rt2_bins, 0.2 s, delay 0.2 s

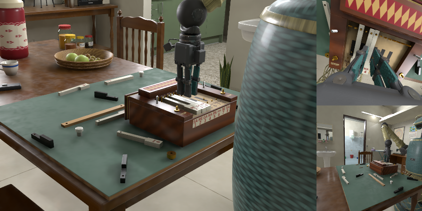R 505 -158 146, 0 0 -100, 1 -100 0, 17. Base. Camera -169 682 508, 64 -68 -36, -72 -70 3

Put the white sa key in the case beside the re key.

0 153 143 129 128 128 182 172 128 128 128
